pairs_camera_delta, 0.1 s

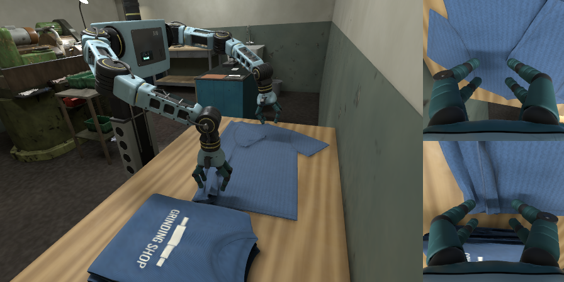R 6 136 737, 6 88 48, 96 7 -25, 55, tips 19 -36 131, 19 36 131, -19 36 131, -19 -36 131. L 274 -101 1049, 24 89 39, -88 4 47, 42, tips 19 29 131, 19 -29 131, -19 -29 131, -19 29 131. Base. Camera 536, -6 -88 -47

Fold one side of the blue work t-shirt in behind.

R: position x=-4 y=+23 z=+14 rotation rx=+0.7 ry=-2.9 rz=+1.2 grip=+1 thumb thumb_x=+0 thumb_y=+0 thumb_z=+0 index index_x=+0 index_y=+0 index_z=+0 middle middle_x=+0 middle_y=+0 middle_z=+0 ring ring_x=+0 ring_y=+0 ring_z=+0 | L: position x=+0 y=+0 z=+0 grip=-1 thumb thumb_x=+0 thumb_y=+0 thumb_z=+0 index index_x=+0 index_y=+0 index_z=+0 middle middle_x=+0 middle_y=-1 middle_z=+0 ring ring_x=+0 ring_y=+1 ring_z=+0
